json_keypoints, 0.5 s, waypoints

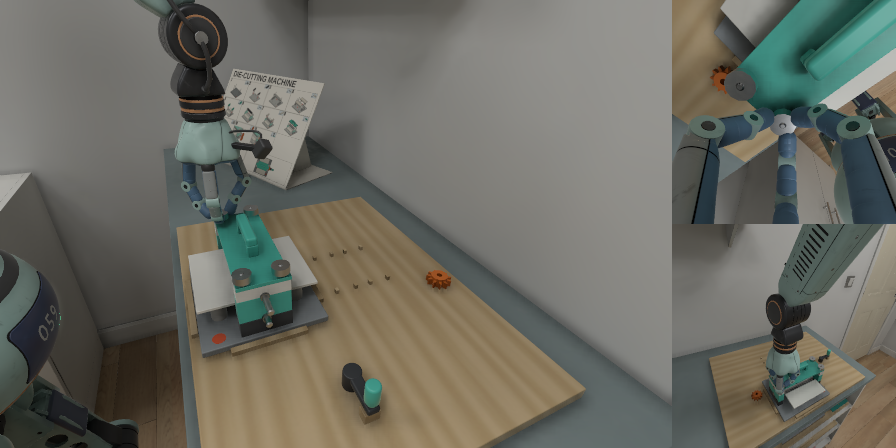R 351 37 969, 0 0 -100, -95 -31 0, 17, tips 0 -19 145, 16 7 145, -10 10 145. Base. Camera 308 -504 1237, 37 79 -49, 91 -41 3
{"arm": {"points": [351.0, 37.3, 1089.3, 368.4, 42.6, 969.2, 332.9, 31.0, 969.3], "thumb": [0.0, -18.8, 145.0], "index": [15.5, 6.7, 144.7], "middle": [-10.4, 9.9, 145.2]}, "base": [0.0, 0.0, 0.000]}

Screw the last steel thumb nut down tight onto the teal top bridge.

{"arm": {"points": [352.9, 36.0, 1090.2, 369.2, 49.9, 970.2, 337.8, 20.6, 970.2], "thumb": [0.0, -21.9, 145.1], "index": [18.4, 8.0, 144.8], "middle": [-12.2, 10.7, 145.4]}, "base": [0.1, 0.0, 0.000]}
